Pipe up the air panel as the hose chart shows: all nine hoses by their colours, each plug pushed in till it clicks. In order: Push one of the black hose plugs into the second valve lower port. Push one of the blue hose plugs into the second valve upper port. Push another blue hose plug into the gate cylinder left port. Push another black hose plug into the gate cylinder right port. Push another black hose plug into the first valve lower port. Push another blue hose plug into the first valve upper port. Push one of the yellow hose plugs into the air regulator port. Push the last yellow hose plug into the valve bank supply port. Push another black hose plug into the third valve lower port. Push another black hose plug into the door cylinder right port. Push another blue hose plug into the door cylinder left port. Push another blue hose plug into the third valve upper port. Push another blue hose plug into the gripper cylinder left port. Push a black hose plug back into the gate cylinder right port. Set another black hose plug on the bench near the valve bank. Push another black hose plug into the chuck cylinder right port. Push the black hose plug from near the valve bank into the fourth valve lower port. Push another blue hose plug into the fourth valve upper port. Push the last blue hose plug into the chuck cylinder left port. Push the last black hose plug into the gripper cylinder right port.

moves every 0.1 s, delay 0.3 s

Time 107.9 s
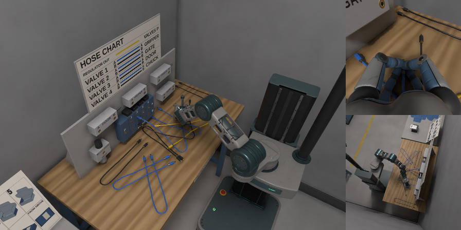C543 R520780557498559581571557460011t500488651i504500648m500518654r482500655e545690463

R500479500
R500487500i484500489
hold
hold
hold
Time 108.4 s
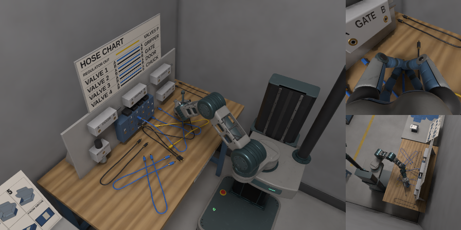C543 R520770556498559581572557460011t500488651i504500648m500518655r482500655e548684460

hold
hold
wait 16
R499498500500498500500
R497496500501495500500
R496492500501490500500
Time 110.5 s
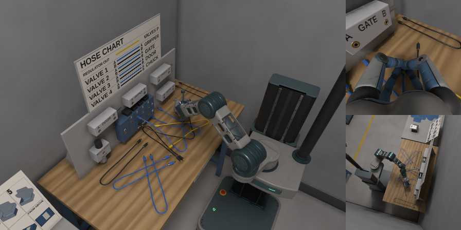C543 R520770557498559581572557460011t500488651i504500649m500518655r482500655e548684460

R494489500500486500500
R493488500500483500500
R493487500501482501500
R493487500501482501500
R494487500500482501500
